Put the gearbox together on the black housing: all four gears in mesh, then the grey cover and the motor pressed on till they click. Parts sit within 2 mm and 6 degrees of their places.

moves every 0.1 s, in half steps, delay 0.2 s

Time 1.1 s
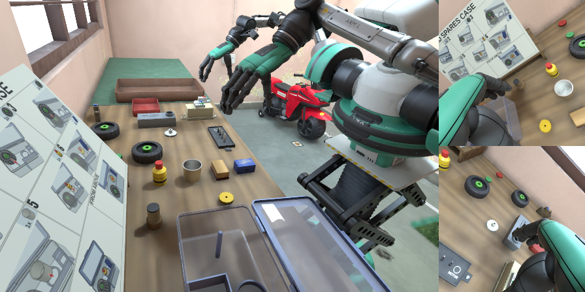C531 R504559475500600501407500463096t515488623i521606624m504606625r487607622l472604602e603506520 L521544374499600500593501538096t515512623i521394624m504394625r487393622l472396602e587518312

hold
B496502500
B484508500
B469515500
B457521501
L516490499 B452524501
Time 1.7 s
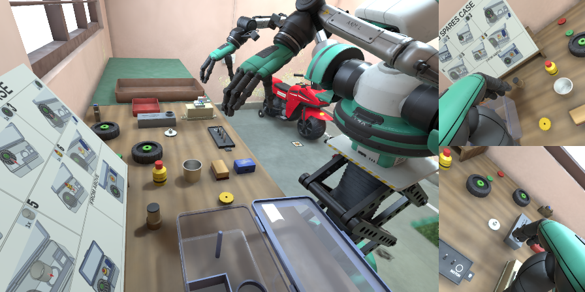C531 R509560475501600500407501463096t515488623i521606624m504606625r487607622l472604602e609506520 L525545373500600500593500538096t515512623i521394624m504394625r487393622l472396602e594518311

B454523501
R497502499 B462519500
B476512500
hold
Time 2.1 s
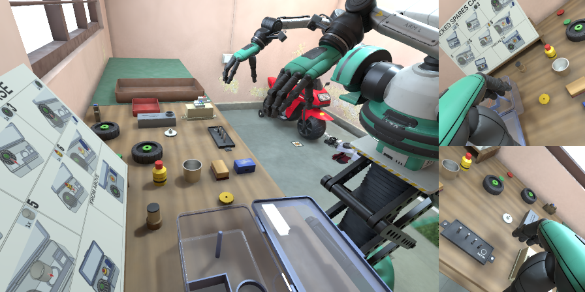C531 R531558473500600501407500463096t515488623i521606624m504606625r487607622l472604602e629505518 L548544371499600500593501538096t515512623i521394624m504394625r487393622l472396602e614518310

hold
hold
hold
hold
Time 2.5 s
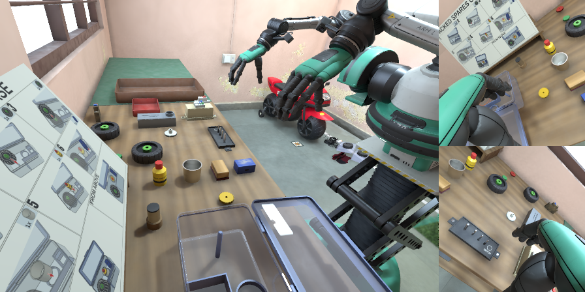C531 R532560473501600501407501463096t515488623i521606624m504606625r487607622l472604602e632506518 L549545371500600500593500538096t515512623i521394624m504394625r487393622l472396602e617518310

hold
hold
hold
R497504499e498510504 L498504501e493516500
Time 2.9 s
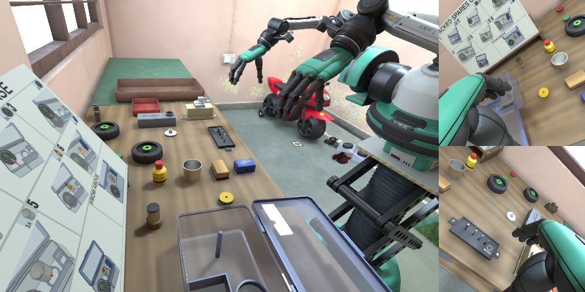C531 R533559473500600501407500463096t515488623i521606624m504606625r487607622l472604602e632506518 L550544371499600500593501538096t515512623i521394624m504394625r487393622l472396602e617518310

R500516500e492540510 L500518500e476560503
R499536498502500499500e490570511 L497538499e461606506
R496554498e490584506 L496554500501500497500e452632510
R496554498e496582500 L496554500e453632516
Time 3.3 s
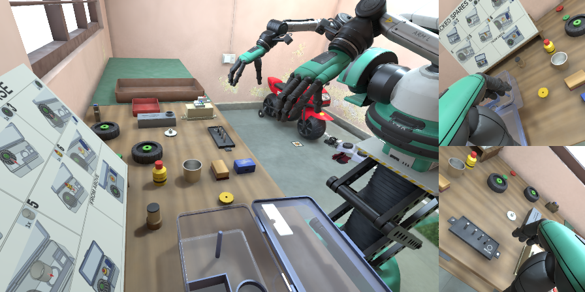C531 R533563473500600501407501463096t515488623i521606624m504606625r487607622l472604602e630512520 L550548371499600500593501538096t515512623i521394624m504394625r487393622l472396602e613529310

R500542500e502576499 L500542500500500500500e459608517
R506522501498500501500e504564500 L506524501e472564508
R507504503e506540501 L508502502e489518502
L507492503498500501500
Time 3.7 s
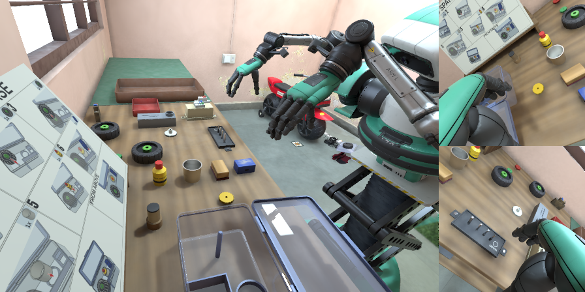C531 R532572473501600501407501463096t515488623i521606624m504606625r487607622l472604602e630528519 L549558371500600501592499538096t515512623i521394624m504394625r487393622l472396602e605550312

hold
hold
R500502500 L497502499500500500500
hold
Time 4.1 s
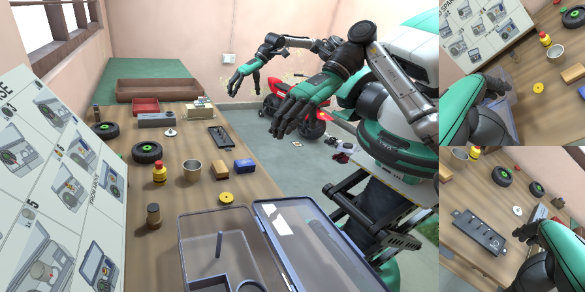C531 R533571473500600500407501463096t515488623i521606624m504606625r487607622l472604602e631529520 L550556371499600500592500538096t515512623i521394624m504394625r487393622l472396602e605549313

L500500500
Ri501500500r500489501l500498501
Ri502500500m501500500r500458494l502476507
Ri502500500m502500500r502437467l506446496
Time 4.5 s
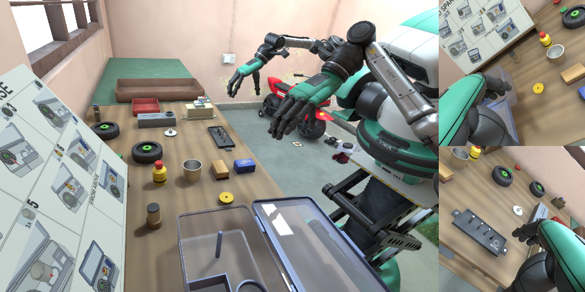C531 R533571473501600500407501463096t515488623i521606624m504606625r487604622l472604603e631529520 L550556371499600500592501538096t515512623i521394624m504394625r487393622l472396602e605549313

Rm502500500r503452448l507440467
Rl505464455
Rl501491467
Rl500501486
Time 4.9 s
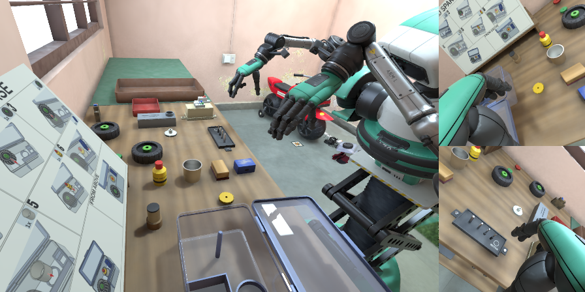C531 R533571473501600500407501463096t515488623i523606624m506606625r490540574l479537575e631529520 L550557371499600500592500538096t515512623i521394624m504394625r487393622l472396602e605549313

Ri500498501r500500495l500501495
R482506495t500506501i500491501m500494500l500501497 L514498489e509496485
R456514488t500511501i500486501m500488500 L534496471e524490463
R429524479500502500500t500512501i501488500m500488500 L554492451e547472437
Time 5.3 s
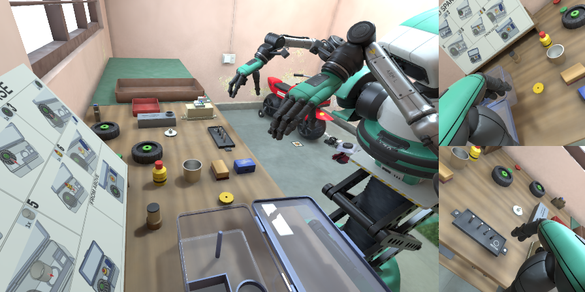C531 R532572473500600500407501463096t515489623i523601625m506605625r490540567l479539560e629529520 L551556371499600500592500538096t515512623i521394624m504394625r487393622l472396602e605549312

R412530473t500512500i501490500m500488500 L567490438e568458421
R427526478t500512500i500489500m500488500 L577488432e586450416
R462516489499502503500t500513500i500489500m500488500 L582490431e599452420
Rt500512500i500489500m500488500 L582486431e610450430
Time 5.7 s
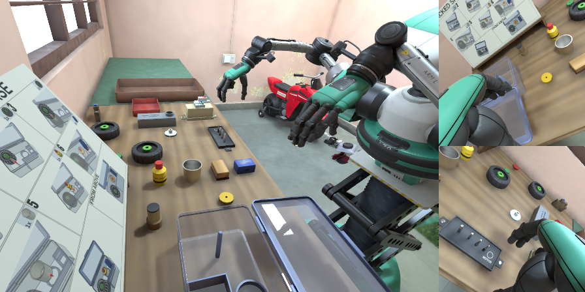C531 R517577468502600500407502464066t515506624i524585626m506588625r490540566l478539560e612534520 L563555360499600500592501538096t515512623i521394624m504394625r487393622l472396602e617543297

Rt500511500i500488500m500488500e504496500 L583488433501500497500e618456439
Rt500510500i500489500m500488500 L571488440e608466454
Rt500509500i500494500m500495500 L555492453e586486467
Rt500503500i500497500m500495500 L531494471
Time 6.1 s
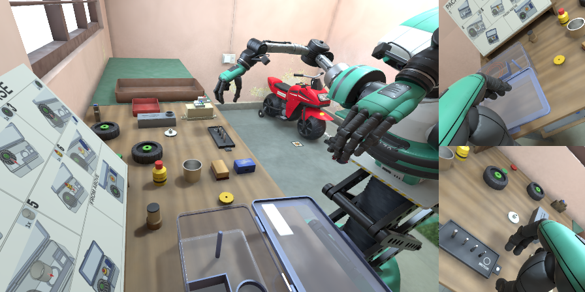C531 R516577468500600500406500465036t515520624i524570626m506572625r490540566l478539560e611534520 L579553347499600500592501538096t515512623i521394624m504394625r487393622l472396602e640534285

Rt500503500 L513498487
Rt500504499i500497499m500497499 L503498498499500498500
Rt501514497i499492498m500493498r500501498l501500498
Rt500503500i500499500m500498500r500501500l501500500
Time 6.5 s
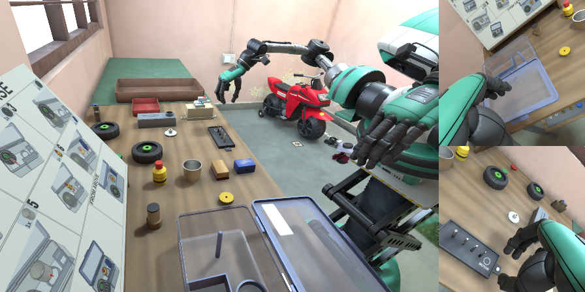C531 R516578468500600500406500465026t515526624i524566625m506567625r490540566l478539560e611534520 L583552343500600500593500538096t515512623i521394624m504394625r487393622l472396602e646534282

Rt500497501i500503501m500502501r500500501
Rl500500501
R500498500i500502500m500502500
hold
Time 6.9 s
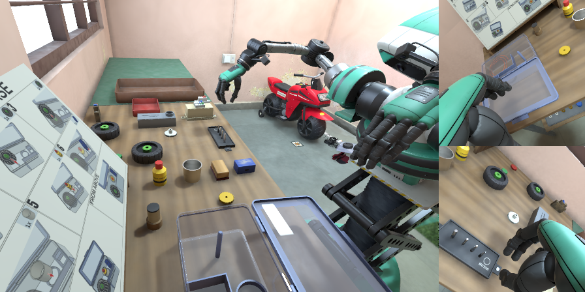C531 R516578468500600500406500465024t515528624i524566626m506567625r490540566l479539560e611534520 L583552343500600500593500538096t515512623i521394624m504394625r487393622l472396602e646534282

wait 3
R498500501
R494500506497502499500e495514503
R488504510494504499500e492524505
R481508515490506499500e487532506
R472514516487506499500e482538505
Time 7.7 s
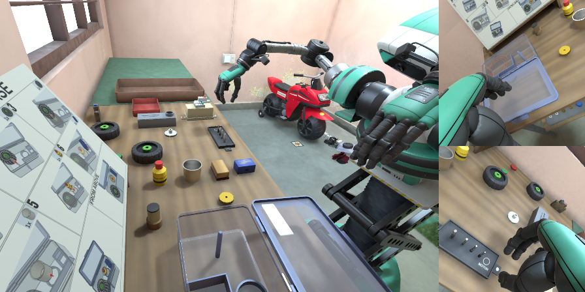C531 R515578469500600499406500465025t515527624i524567625m506567625r490540566l479539560e611536520 L583552343500600500593500538096t515512623i521394624m504394625r487393622l472396602e646534282

R465516513487506499500e476546503
R460520509487506499500e469550501
R455522500489506498500e459550495
R451522494491504496500e450544489
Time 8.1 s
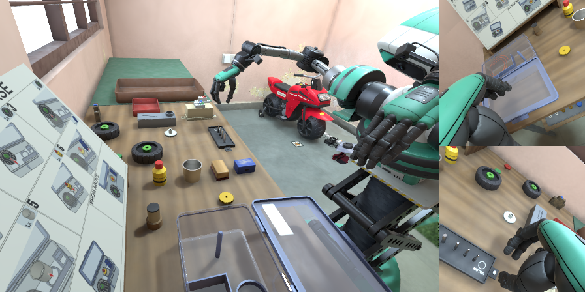C531 R509581471501600491405498469025t515527624i524567625m506567625r490540566l479539560e606545521 L583552343500600500593500538096t515512623i521394624m504394625r487393622l472396602e646534282

R449522483492502495500e444536483
R444518476495500496500e442530476
R445510469499498498500e439522472
R445502469504496500500e440514469
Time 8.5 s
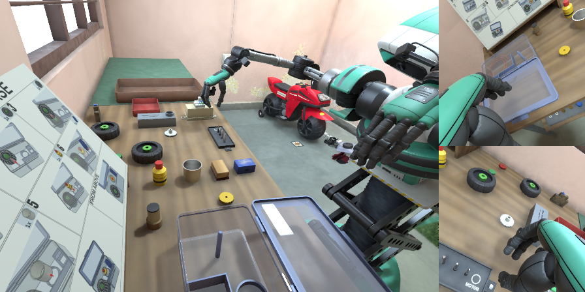C531 R499585469504599484404499472025t515527624i524567625m506567625r490540566l479539560e595553518 L583552343500600500593500538096t515512623i521394624m504394625r487393622l472396602e646534282

R449490469508496502500e443496467 Le504496502
R451482472511498502500e448484467
R454474477513500506500e455474470
R460472483515500505500e466474472
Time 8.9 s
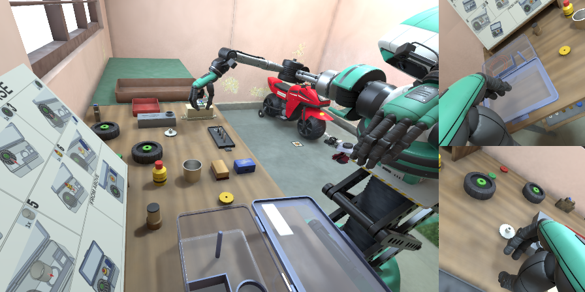C531 R488585463505599487405501469025t515527624i524567625m506567625r490540566l479539560e583553511 L583552343500600500593500538096t515512623i521394624m504394625r487393622l472396602e646533282

R466468488513500506500e472474475
R475470495510502505500e477478479
R483474499509502504500e486480485
R488482500507502503500
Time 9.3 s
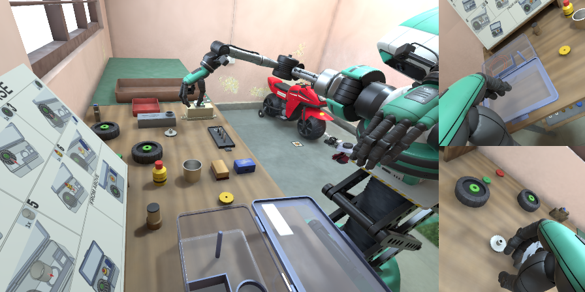C531 R480580460502600496405501469025t515527624i524567625m506567625r490540566l479539560e577548505 L583552343500600500593500538096t515512623i521394624m504394625r487393622l472396602e646534282

R494490499504500502500
hold
hold
R497502499
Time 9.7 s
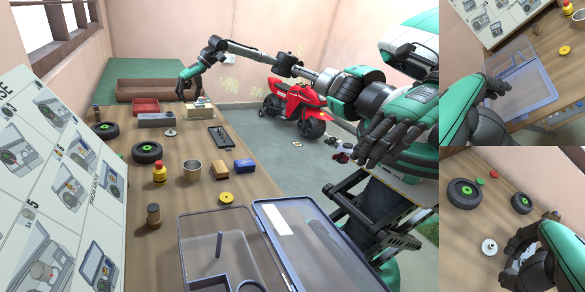C531 R478577460500600500405500470025t515527624i524567625m506567625r490540566l479539560e576546504 L583552343500600500593500538096t515512623i521394624m504394625r487393622l472396602e646534282

R485516495
R471534488
R455550481
R444558476
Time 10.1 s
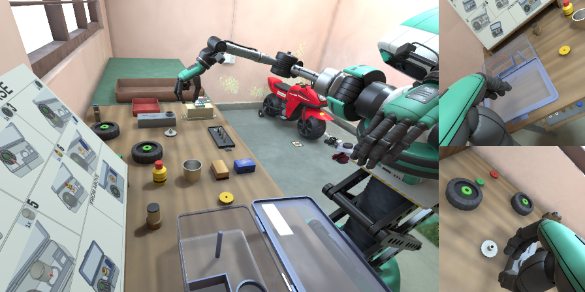C531 R476580459500600500405500470025t515527624i524567625m506567625r490540566l479539560e574547502 L583552343500600500593500538096t515512623i521394624m504394625r487393622l472396602e646534282

R442562476
R444560476
R453550482499502503500
R465536487
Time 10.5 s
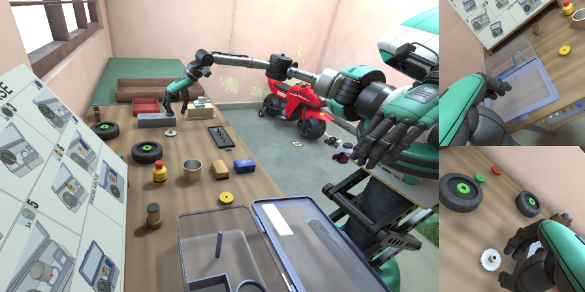C531 R464592455501600500405501470025t515527624i524567625m506567625r490540566l479539560e566549492 L583552343500600500593500538096t515512623i521394624m504394625r487393622l472396602e646534282

R481518493e488500481
hold
hold
hold
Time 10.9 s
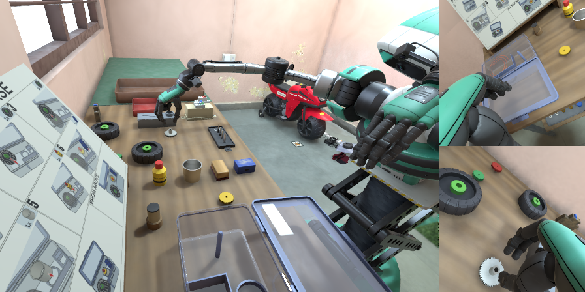C531 R460597453500600500404500470025t515527624i524567625m506567625r490540566l479539560e563549488 L583552343500600500593500538096t515512623i521394624m504394625r487393622l472396602e646534282

hold
R503522501 L500500500
R505544504
R505554504
R502544503
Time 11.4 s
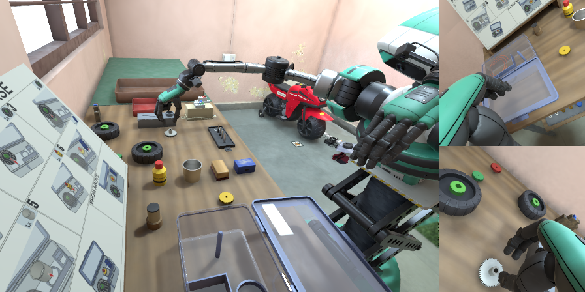C531 R460599453500600500405500470025t515527624i524567625m506567625r490540566l479539560e563551488 L583552343500600500593500538096t515512623i521394624m504394625r487393622l472396602e646534282

R502528499
hold
hold
R500498500
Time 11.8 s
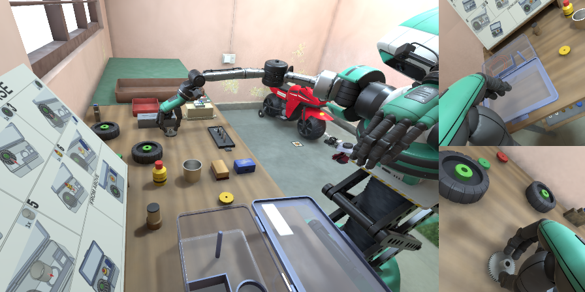C531 R460607453500600500405500470025t515527624i524567625m506567625r490540566l479539560e563553489 L583552343500600500593500538096t515512623i521394624m504394625r487393622l472396602e646534282

hold
Rt500506500i500495500m500496500
hold
Rt500505500i500495500m500495500
Rt500504500i500495500m500495500
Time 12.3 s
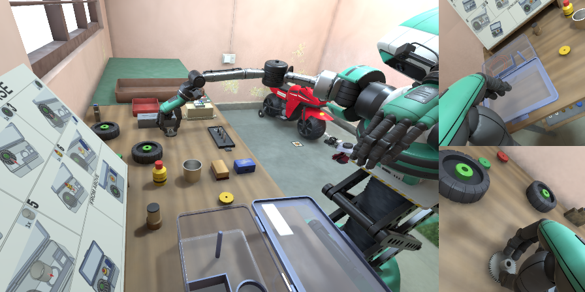C531 R460607453500600500405500470018t515531624i524563625m506564625r490540566l479539560e563553489 L583552343500600500593500538096t515512623i521394624m504394625r487393622l472396602e646534282

Rt500504500i500495500m500495500
Rt500504500i500495500m500495500
Rt499500500i500499500m500495500
Rm500495500
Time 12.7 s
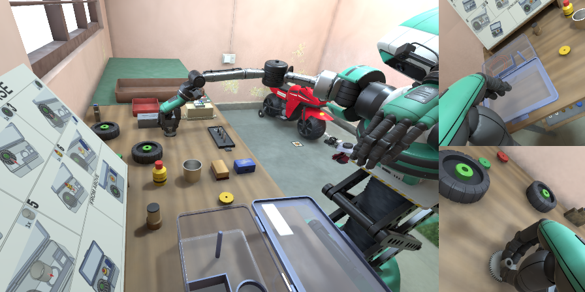C531 R460607453500600500405500470009t515534625i524559626m506558625r490540566l479539560e563553489 L583552343500600500593500538096t515512623i521394624m504394625r487393622l472396602e646534282

Rt500506498i499496499m500499499r500500499
Rt501510497i499495498r500500497l500500497
Rt501507498i500497499m500501499
Rm500499499r500500497
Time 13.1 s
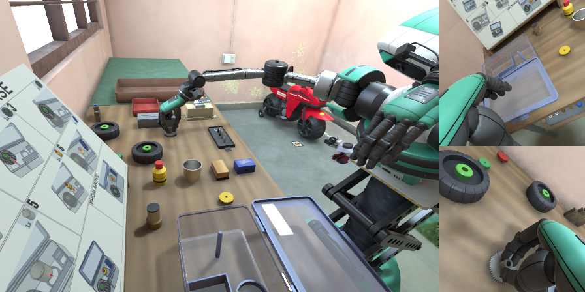C531 R460607453500600500405500470008t515535624i524557626m506557625r490540565l479539559e563553489 L583552343500600500593500538096t515512623i521394624m504394625r487393622l472396602e646534282

Ri499496499m500498499r500500497l500501498
hold
Rr500501498l500501498
R500494500
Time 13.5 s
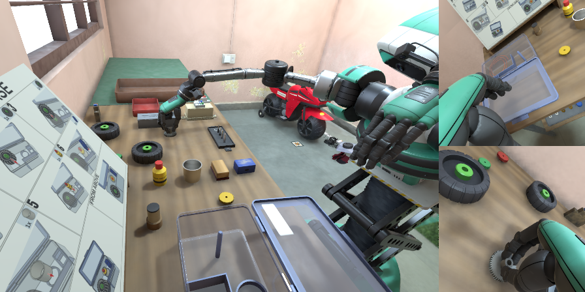C531 R460607453500600500405500470007t515535624i524558626m506557625r490540561l478540556e563553489 L583552343500600500593500538096t515512623i521394624m504394625r487393622l472396602e646534282

R506472498
R515446498
R542432492500502500500
R568436487500504500500t501506499r499501499e538476552
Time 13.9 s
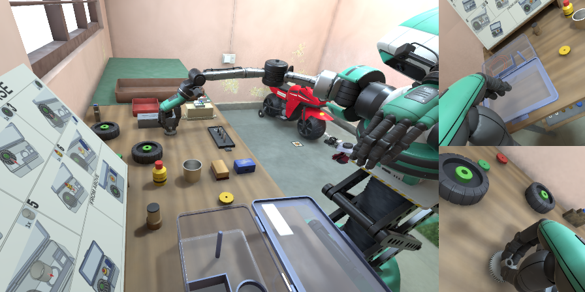C531 R462602453500600500404500470007t515535624i524558626m506557625r490541560l478541554e564552490 L583552343500600500593500538096t515512623i521394624m504394625r487393622l472396602e646534282

R588452482502506499500e547482558
R599468480501508497500t501507498m500497499r500501499l500500499e551494558
R604480476501508497500i499495498r500500498e551504553
R605486478499508498500l501500498
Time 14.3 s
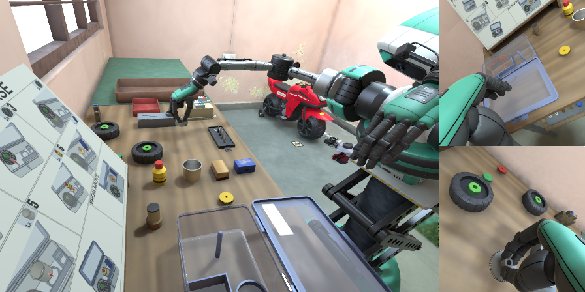C531 R477592450499600500403499474007t515536625i524558626m506557625r490542559l478541554e573548501 L583552343500600500593500538096t515512623i521394624m504394625r487393622l472396602e646534282

R605488478499506498500t500507498r500500499
R605490478501506497500r500501499
R604496476501506497500
R599502477501508497500
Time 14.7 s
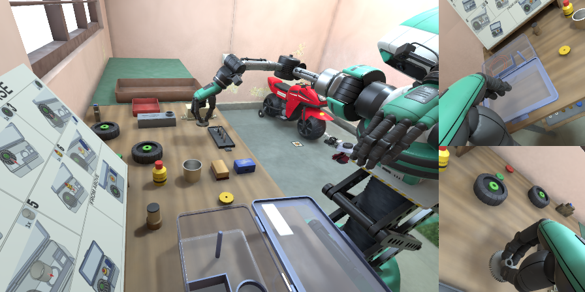C531 R498589445499600500402499479007t515536624i524557625m506557625r490542558l479541552e583551510 L583552343500600500593500538096t515512623i521394624m504394625r487393622l472396602e646534282

R579512483
R553520490501504497500
R527518494
R511510498
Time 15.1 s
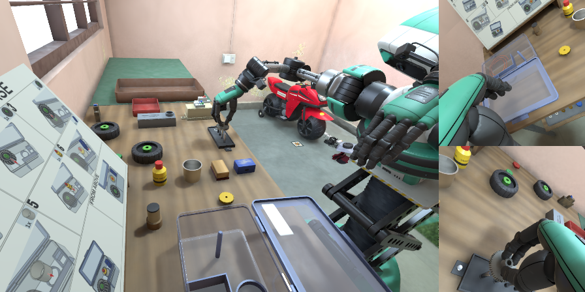C531 R514591442499600500401499483007t515536624i524557625m506557625r490542557l479541552e589553514 L583552343500600500593500538096t515512623i521394624m504394625r487393622l472396602e646534282

hold
hold
hold
R502510499498500501500
R503518498495500503500
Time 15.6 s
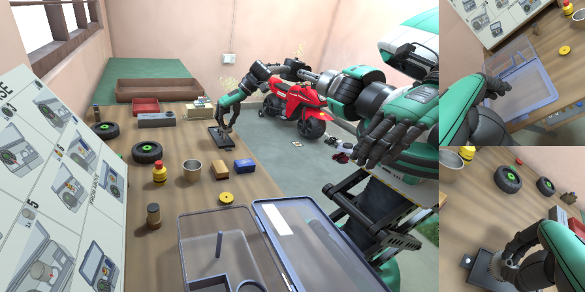C531 R515592441500600500401500484007t515536624i524557625m506557625r490542557l479541552e589553515 L583552343500600500593500538096t515512623i521394624m504394625r487393622l472396602e646534282

R502518499
R498510501
R497506502
R497506502
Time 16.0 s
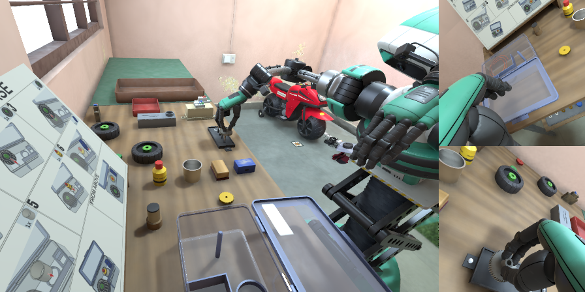C531 R515595441499600498401498484007t515536624i524557625m506557625r490542557l479541552e590554515 L583552343500600500593500538096t515512623i521394624m504394625r487393622l472396602e646534282

R498506501
R502504499
R502502499
hold
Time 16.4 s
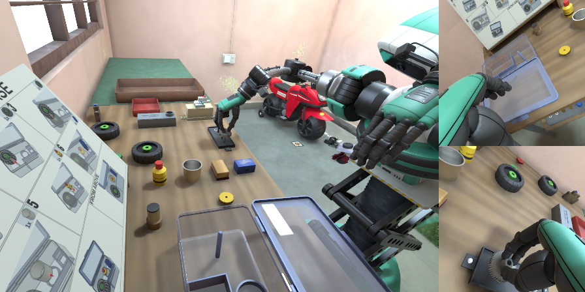C531 R515597441499600498401498484007t515536624i524557625m506557625r490542557l479541552e590554515 L583552343500600500593500538096t515512623i521394624m504394625r487393622l472396602e646534282

hold
hold
R502514499
R502530499
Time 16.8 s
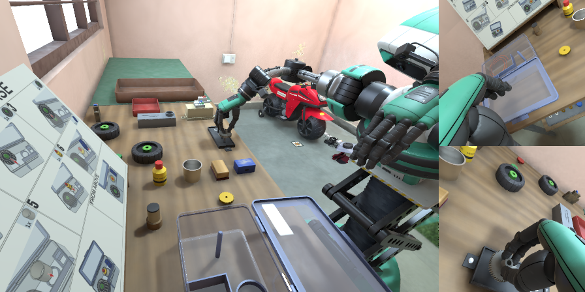C531 R515597441499600498401498484007t515536624i524557625m506557625r490542557l479541552e590554515 L583552343500600500593500538096t515512623i521394624m504394625r487393622l472396602e646534282

R501540502
R501536502
R501522502
hold
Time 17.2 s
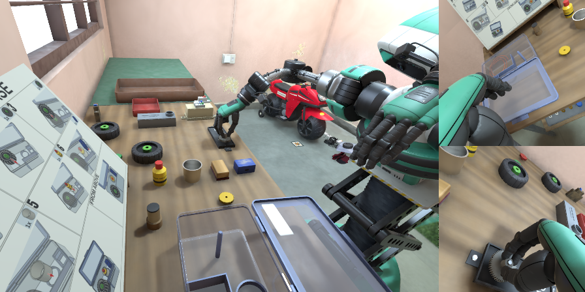C531 R515604441499600498401498484007t515536624i524557625m506557625r490542557l479541552e591555515 L583552343500600500593500538096t515512623i521394624m504394625r487393622l472396602e646534282

R500500500
hold
hold
Rt501504499i499498499m500499499
R500498500t500501500i500501500m500500501
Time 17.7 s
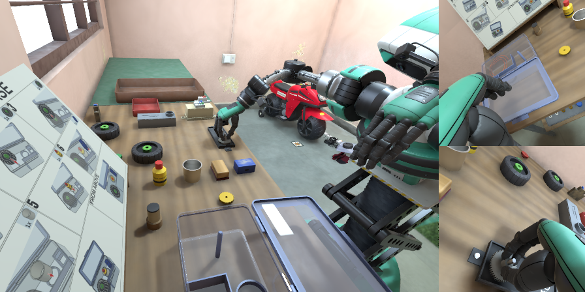C531 R515605441499600498401498484008t515535625i524559625m506558625r490542557l479541552e591555515 L583552343500600500593500538096t515512623i521394624m504394625r487393622l472396602e646534282

Rt500499500m500501500
Rt500498500i500501500m500502500
Rt500498500i500502500m500503500
Rt500497500i500503500m500503500
Rt500496500i500505500m500505500r500498502l500499502
Rr500498504l500499503
Rr500498504
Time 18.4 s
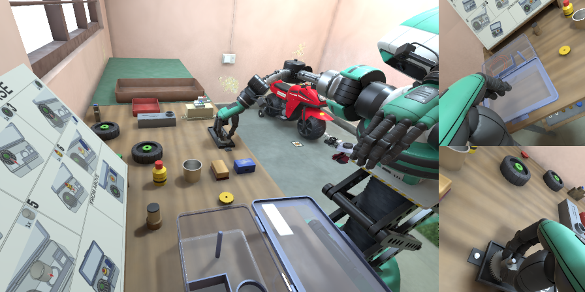C531 R515605441499600498401498484014t515532625i524561625m506561625r490542558l479541552e591555515 L583552343500600500593500538096t515512623i521394624m504394625r487393622l472396602e646534282

R500496500r500498503
R500476493t500494500i500506500m500506500r500499503l500500502
R501450483t500488500i500511500m500511500
R501444450500502500500t500487500i500512500m500513500r500500502l500500502
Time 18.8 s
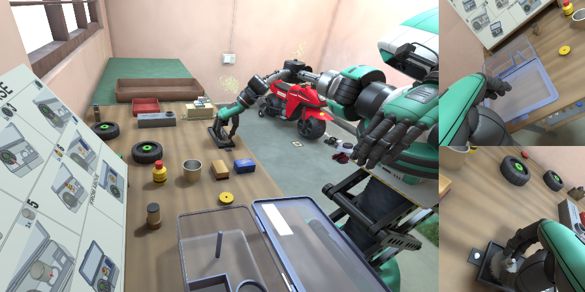C531 R515604441499600498401498484020t515529625i524565625m506565625r490539562l478540555e590555515 L583552343500600500593500538096t515512623i521394624m504394625r487393622l472396602e646534282

R502458413502504499500l500500502e430470454
R500478388502504499500r500501501e415460433
R499488384502506499500m500501500r500501501
R499496384502506499500r500501501l501500501
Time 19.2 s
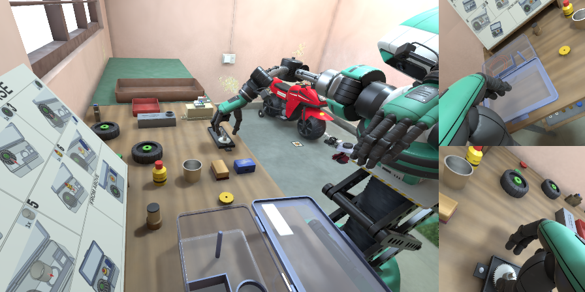C531 R515595429499600498401499485047t515516625i524577626m506578625r490539565l478540558e579550507 L583552343500600500593500538096t515512623i521394624m504394625r487393622l472396602e646534282

R501498383500506500500
R501500383500504500500e436474401
R501500383500504500500e446474397
R499500384500506500500e453478390
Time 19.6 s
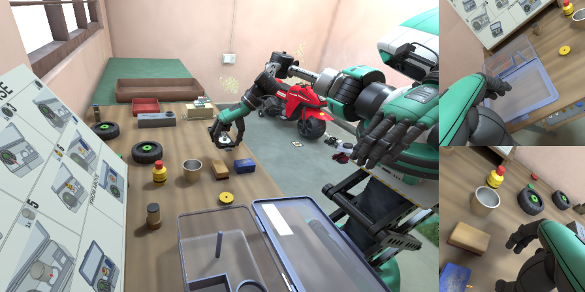C531 R514594406499600499401499489048t515515625i524578626m506579625r490540566l479540559e564544488 L583552343500600500593500538096t515512623i521394624m504394625r487393622l472396602e646534282

R499504384500506500500e461488387
R499506384500506500500e470496386
R500510386500504500500e479500385
R502518406500504500500e488506403
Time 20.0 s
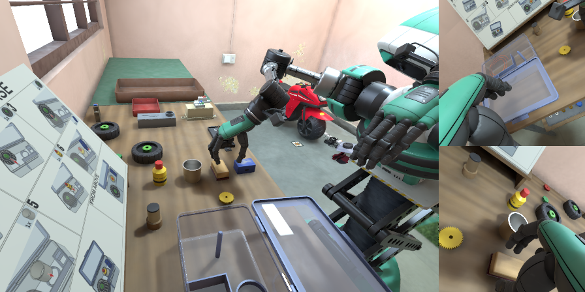C531 R514595382500600500400500493048t515515625i524578626m506579625r490540566l479540559e555541465 L583552343500600500593500538096t515512623i521394624m504394625r487393622l472396602e646534282

R501526431e494510428
R500522462
hold
hold
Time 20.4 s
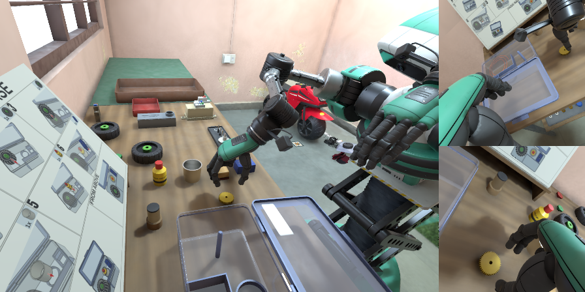C531 R514599364500600500400500495048t515515625i524578626m506579625r490540566l479540559e554542449 L583552343500600500593500538096t515512623i521394624m504394625r487393622l472396602e646534282

hold
hold
R496518500
R493538500
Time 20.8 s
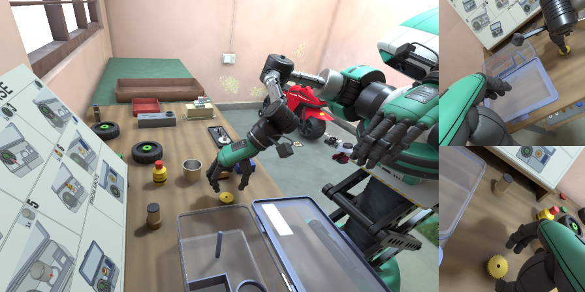C531 R514599364500600500400500495048t515515625i524578626m506579625r490540566l479540559e554542450 L583552343500600500593500538096t515512623i521394624m504394625r487393622l472396602e646534282

R494548502
R497540499
R500524500500502500500
hold
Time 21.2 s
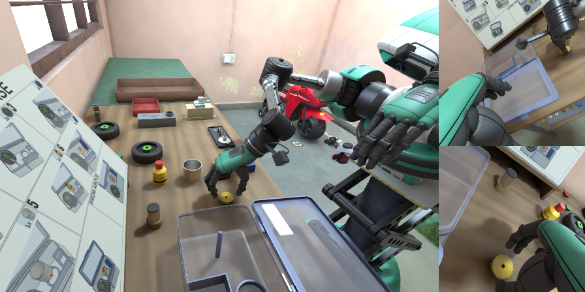C531 R513606364500600500400500495048t515515625i524578626m506579625r490540566l479540559e553546449 L583552343500600500593500538096t515512623i521394624m504394625r487393622l472396602e646534282

hold
hold
R501500502t500505500i500495500m500495500
hold
Rt500505500i500494500m500495500
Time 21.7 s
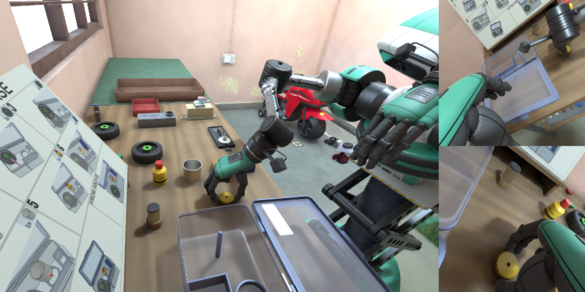C531 R513608364500600500400500496048t515515625i524578626m506578625r490540566l479540559e553547449 L583552343500600500593500538096t515512623i521394624m504394625r487393622l472396602e646534282

Rt500505500i500494500m500495500
Ri500494500m500495500
Rt500500499i500499500m500495500
Rt500503499i499498499m500499499
